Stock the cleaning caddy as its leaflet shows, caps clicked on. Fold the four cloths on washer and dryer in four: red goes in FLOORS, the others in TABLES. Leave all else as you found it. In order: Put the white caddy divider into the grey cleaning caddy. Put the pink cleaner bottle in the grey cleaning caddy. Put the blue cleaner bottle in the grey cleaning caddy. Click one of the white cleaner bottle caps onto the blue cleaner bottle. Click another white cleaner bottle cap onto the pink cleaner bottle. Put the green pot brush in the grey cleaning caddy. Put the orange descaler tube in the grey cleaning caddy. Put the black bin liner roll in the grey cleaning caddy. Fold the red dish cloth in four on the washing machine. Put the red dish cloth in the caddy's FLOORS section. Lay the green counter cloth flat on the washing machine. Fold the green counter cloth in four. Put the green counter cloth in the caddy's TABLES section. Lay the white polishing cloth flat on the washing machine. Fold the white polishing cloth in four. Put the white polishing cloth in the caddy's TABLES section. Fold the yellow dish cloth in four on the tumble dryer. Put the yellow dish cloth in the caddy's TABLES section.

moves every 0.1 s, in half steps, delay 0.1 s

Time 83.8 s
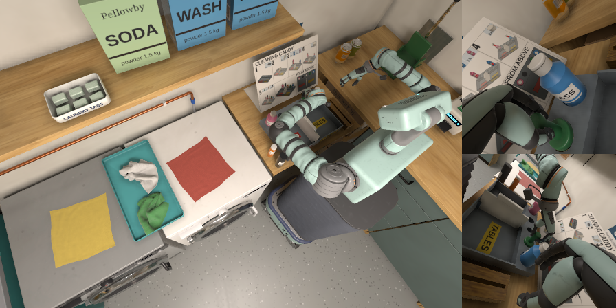C567 R668760463500600500400500491048t512509604i517569605m504570606e750737432 L617786454497600505501505400014t513475604i518450605m504447605e563737378

Lt501490497m500506498
Lt500497499i500501499m500502499
Lt500501500i501500500m500499500
Lt500502500i500499500
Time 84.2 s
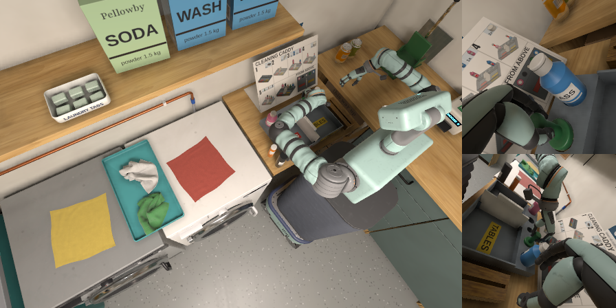C567 R668760463500600500400500491048t512509604i517569605m504570606e750737432 L617786455497600505501505400014t513475604i517450605m503447605e563737378

Lt500502500i500498500m500498500
L499498496t500502500i500497500m501497500
Lt500506500i500492500m500494500
Lt500511500i500486501m500489500
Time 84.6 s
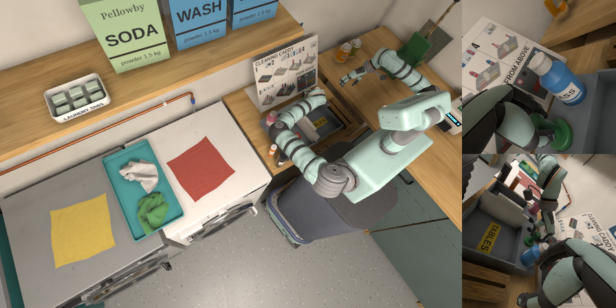C567 R667760463500600500400500491048t512509604i517569605m504570606e750737432 L617787455497600505501505400019t513478604i518448604m503444605e563737378

Lt500512500i500485500m500488500
Li500489500
Li500494500
hold
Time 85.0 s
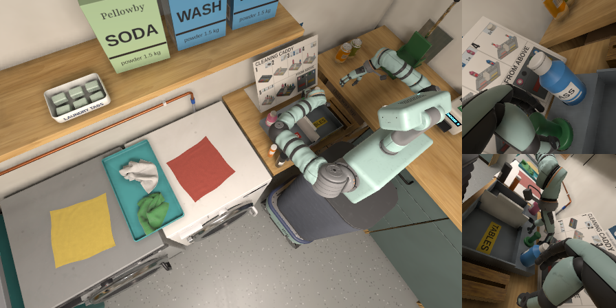C567 R667760463500600500400500491048t512509604i517569605m504570606e750737432 L617787454497600505501505400044t513489604i518433605m504432605e563737378

hold
hold
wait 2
L499476496
L497458496
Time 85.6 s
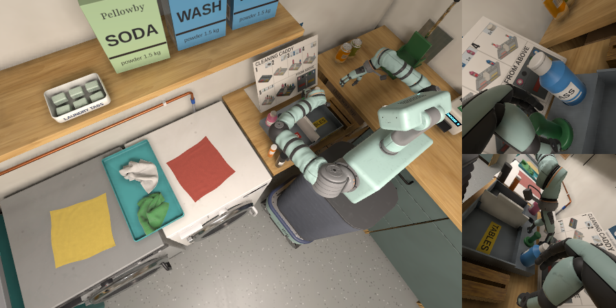C567 R667760463500600500400500491048t512509604i517569605m504570606e750737432 L617786454497600504501505400048t513491604i518430605m504431605e563737378

L497452496
L497452494
L493450483498502498500
L489448474493502497500
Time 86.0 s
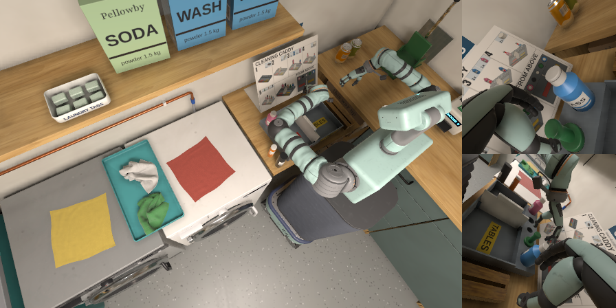C567 R667760463500600500400500491048t512509604i517569605m504570606e750737432 L616776454497600504501504400048t513491604i518430605m504431605e561733378

L488446470493502497500
L485450464495502497500
L467466447498504498500
L449486428498504498500
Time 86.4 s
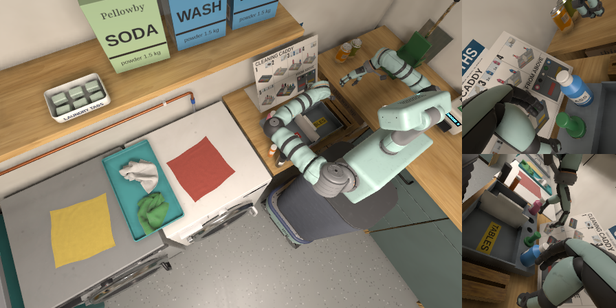C567 R668760463500600500400500491048t512509604i517569605m504570606e750737432 L613765447500600501499501400048t513491604i518430605m504431605e556727376

L441496418498506498500
L436496415498506500500
L437496417498504500500
L441498416498506500500
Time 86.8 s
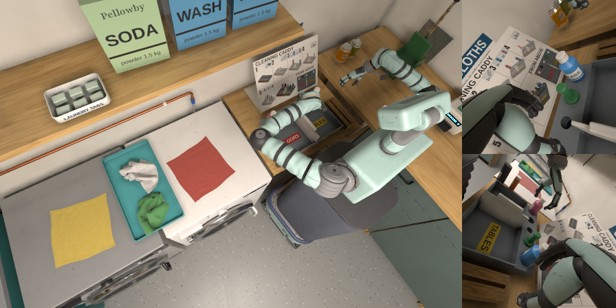C567 R667760463500600500400500491048t512509604i517569605m504570606e750737432 L600764429500600501495501400048t513491604i518430605m504431605e541726362

L441498416498506500500
L439496418498506500500
L439496416498506500500
L439498416
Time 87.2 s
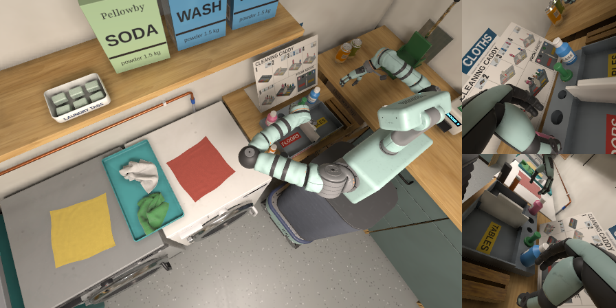C567 R667760463500600500400500491048t512509604i517569605m504570606e750737432 L587764412500600501490500400048t513491604i518430605m504431605e529724342

L448508421500504500500
L455516425500506500500
L460520428498506500500
L462520430498504500500
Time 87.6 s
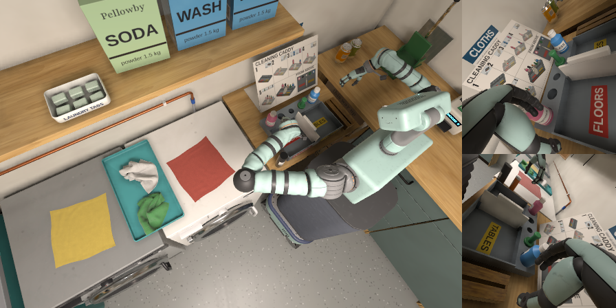C567 R667760463500600500400500491048t512509604i517569605m504570606e750737432 L575766395500600501486501401048t513491604i518430605m504431605e523721318

L465516437
L471514445498504500500e513504422
L475518456e519548431
L484536472e518562456
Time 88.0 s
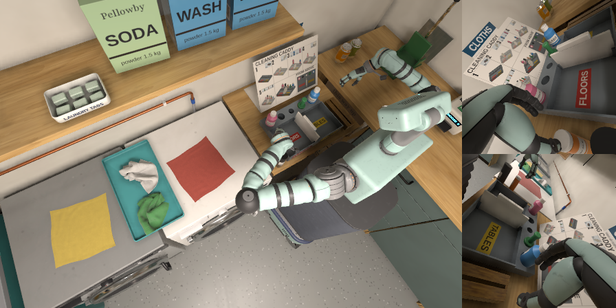C567 R667760463500600500400500491048t512509604i517569605m504570606e750737432 L568770382500600500484500401048t513491604i518430605m504431605e525718298

L494546491500500500500
L500540498
L502530500
L502526498
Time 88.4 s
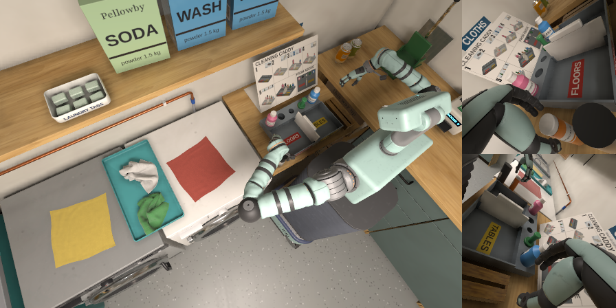C567 R667760463500600500400500491048t512509604i517569605m504570606e750737432 L567780380500600500483500401048t513491604i518430605m504431605e528729292

L502520498
L502510498
hold
hold
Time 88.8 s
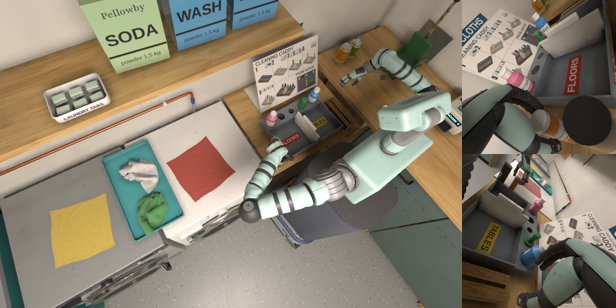C567 R667760463500600500400500491048t512509604i517569605m504570606e750737432 L567784380500600500483500401048t513491604i518430605m504431605e529732292

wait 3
L502498500
hold
hold
Lt500498500i500501500m500501500
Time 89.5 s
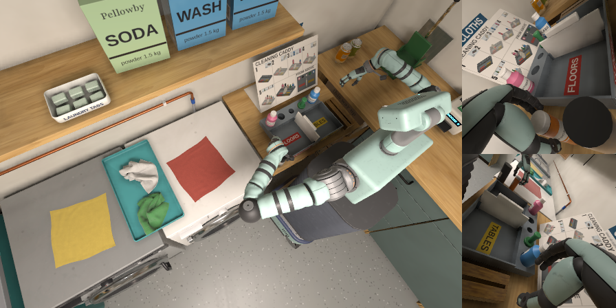C567 R667760463500600500400500491048t512509604i517569605m504570606e750737432 L567784380500600500483500401048t513491604i518430605m504431605e529733292

Lt500494500i500505500m500505500
hold
Lt500495500i500505500m500505500
Lt500496500i500505500m500505500
Lt500496500i500505500m500505500
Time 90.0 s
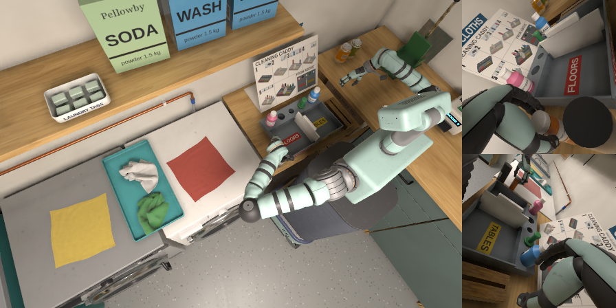C567 R667760463500600500400500491048t512509604i517569605m504570606e750737432 L567784380500600500483500401037t513485604i518436605m504436605e529733292

Li500505500m500505500
Lt499497500i500505500m500505500
Lt499497500i500505500m500505500
Lt500497500i500505500m500505500
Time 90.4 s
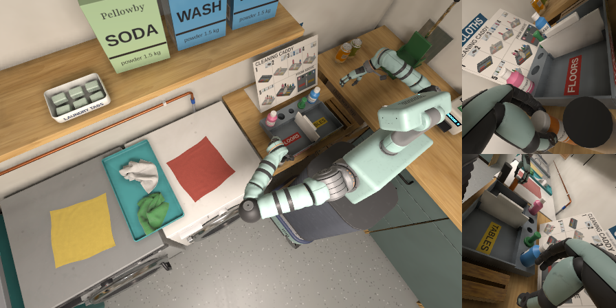C567 R667760463500600500400500491048t512509604i517569605m504570606e750737432 L567784380500600500483500401028t513482604i518441605m504442605e529733292

Lt500501500i500499500m500505500
Lt501495499i500503499m500500499
Lt501488498i500506498m500501499
Lt501485497i499508498m500502499
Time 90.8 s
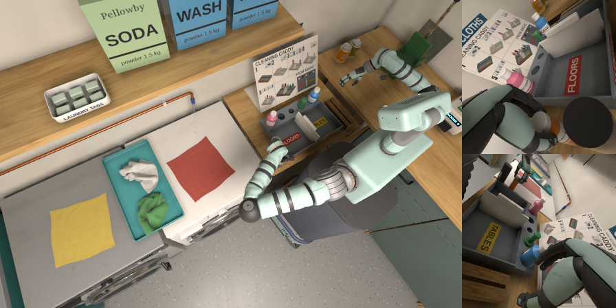C567 R667760463500600500400500491048t512509604i517569605m504570606e750737432 L567784380500600500483500401026t513482604i518443605m504444605e529733292

Lt500489498i499507499m500503499
Li499508499m500504499
Li500508498
hold
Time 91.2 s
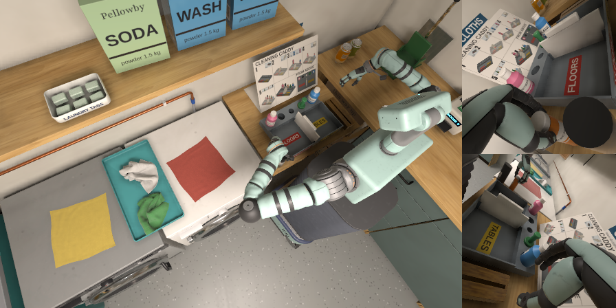C567 R667760463500600500400500491048t512509604i517569605m504570606e750737432 L567784380500600500483500401024t512480604i517443606m504444605e529733292

Lt501489498
hold
L502488498
L502476498
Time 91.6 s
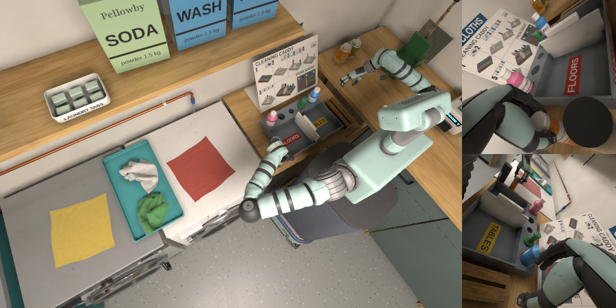C567 R667760463500600500400500491048t512509604i517569605m504570606e750737432 L567783380500600500483500401024t512481604i518444605m504444605e529733292

L502470498
L500468498t501488497
L500460502t501487497i499508498m500505499
L503448504t502485496i499510497m500505498
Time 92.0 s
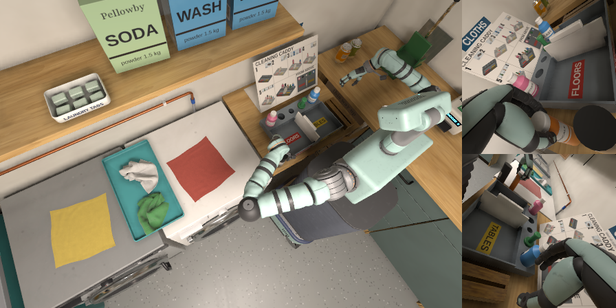C567 R667760463500600500400500491048t512509604i517569605m504570606e750737432 L567777380500600500483500401024t512480604i518444605m504444605e528729293

L503440506t502484496e492474510
L503438506m500505498e498508511
L513456524e497542539
L528480552e494550583
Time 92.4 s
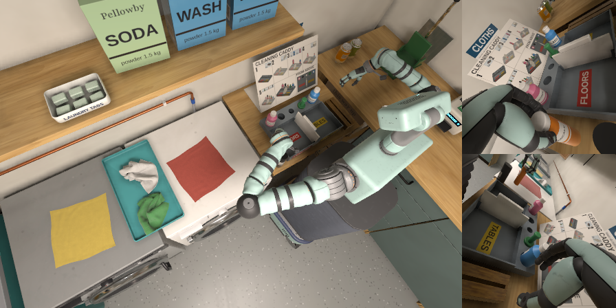C567 R667760463500600500400500491048t512509604i517569605m504570606e750737432 L568765382500600500484500401024t513480604i518444605m503444605e527725295

L536492568e496542603
L539496572
L539496572
L538496568
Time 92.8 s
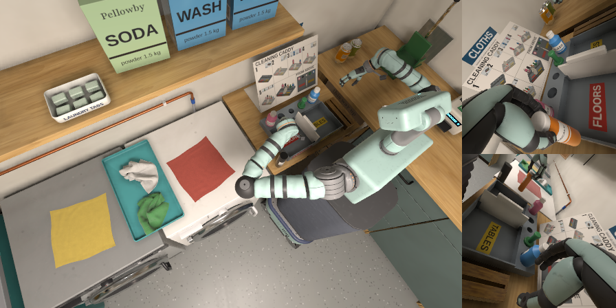C567 R667760463500600500400500491048t512509604i517569605m504570606e750737432 L575764398500600499483499401024t513480604i518444605m503444605e526734315

L537494566
L538494568
L537498572
L535502577
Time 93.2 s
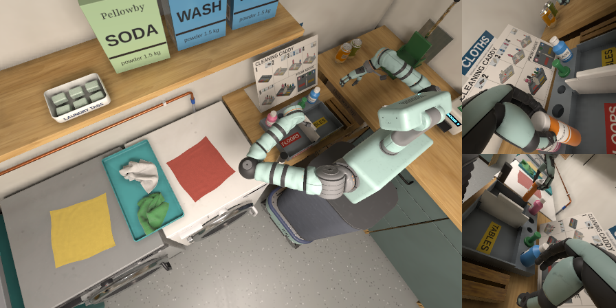C567 R667760463500600500400500491048t512509604i517569605m504570606e750737432 L584763413499600499483499401024t513480604i518444605m503444605e530737336

L535504577e541518575
L533504577
L533504577
L533504577
